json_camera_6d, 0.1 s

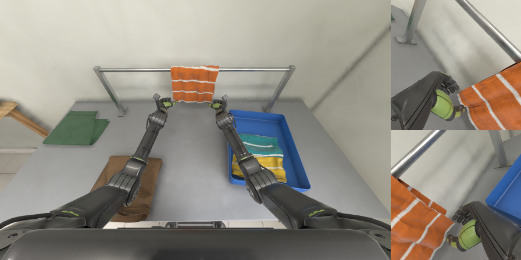R 98 -163 789, -61 -41 68, 79 -31 52, 39, tips 15 20 124, 21 74 126, 4 74 125, -13 75 122, -28 76 109. L -135 -171 779, 60 -42 68, 80 33 -51, 39, tips 15 -20 125, 21 -74 126, 4 -74 125, -13 -75 122, -28 -76 109. Base. Head 0 52. Camera 651, 0 -61 -79
{"right": {"position": [0.098, -0.163, 0.789], "rotation": [0.004, -0.860, -0.510, 0.794, -0.308, 0.525], "gripper": 0.039, "thumb": [0.015, 0.020, 0.124], "index": [0.021, 0.074, 0.126], "middle": [0.004, 0.074, 0.125], "ring": [-0.013, 0.075, 0.122], "little": [-0.028, 0.076, 0.109]}, "left": {"position": [-0.135, -0.171, 0.779], "rotation": [0.005, -0.847, -0.532, 0.796, 0.325, -0.510], "gripper": 0.039, "thumb": [0.015, -0.020, 0.125], "index": [0.021, -0.074, 0.126], "middle": [0.004, -0.074, 0.125], "ring": [-0.013, -0.075, 0.122], "little": [-0.028, -0.076, 0.109]}, "base": [0.000, 0.000, 0.000], "head": [0.000, 0.908]}

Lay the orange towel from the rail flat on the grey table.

{"right": {"position": [0.097, -0.166, 0.793], "rotation": [0.009, -0.859, -0.512, 0.796, -0.304, 0.523], "gripper": 0.039, "thumb": [0.015, 0.020, 0.124], "index": [0.021, 0.074, 0.126], "middle": [0.004, 0.074, 0.125], "ring": [-0.013, 0.075, 0.122], "little": [-0.028, 0.076, 0.109]}, "left": {"position": [-0.134, -0.174, 0.783], "rotation": [0.004, -0.846, -0.533, 0.797, 0.325, -0.510], "gripper": 0.040, "thumb": [0.015, -0.020, 0.125], "index": [0.021, -0.074, 0.126], "middle": [0.004, -0.074, 0.125], "ring": [-0.013, -0.075, 0.122], "little": [-0.028, -0.076, 0.109]}, "base": [0.000, 0.000, 0.000], "head": [0.001, 0.909]}
